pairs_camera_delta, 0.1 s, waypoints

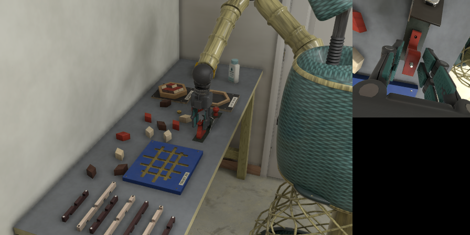R 108 23 1703, 0 86 50, 91 21 -35, 38. Base. Camera 957, -1 -86 -51

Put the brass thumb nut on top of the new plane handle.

position x=-4 y=-51 z=-21 rotation rx=+0.1 ry=+0.3 rz=-0.2 | base forward=+0 left=+0 turn_left=+0.0
